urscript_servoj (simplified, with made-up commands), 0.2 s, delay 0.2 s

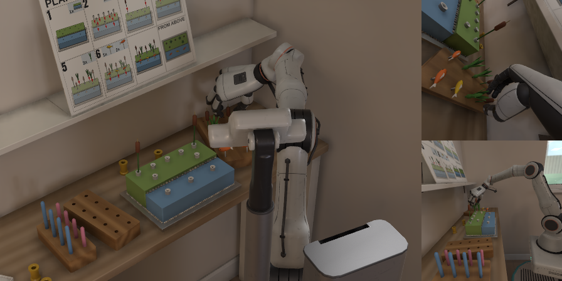R joints 29 20 81 28 77 -147, 713 -171 97, 48 -12 -87, 34 94 6, 29, tips 22 41 177, 34 92 178, 9 91 178, -14 57 94, -30 55 84. Torso joints 301. Base. Camera -924 670 1292, 74 -35 -58, -43 -90 0
servoj([0.4999, 0.3544, 1.4159, 0.4948, 1.3472, -2.5576])
rq_move(201)
set_thumb([0.022, 0.041, 0.177])
set_index([0.034, 0.092, 0.178])
set_middle([0.009, 0.091, 0.178])
set_ring([-0.014, 0.057, 0.094])
set_little([-0.030, 0.055, 0.084])
set_torso([0.301])
set_base([0.000, 0.000, 0.0000])

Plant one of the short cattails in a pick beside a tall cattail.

servoj([0.4998, 0.3578, 1.4227, 0.5045, 1.3368, -2.5651])
rq_move(202)
set_middle([0.009, 0.092, 0.178])
set_ring([-0.014, 0.058, 0.093])
set_little([-0.030, 0.056, 0.084])
set_base([0.000, 0.000, 0.0001])
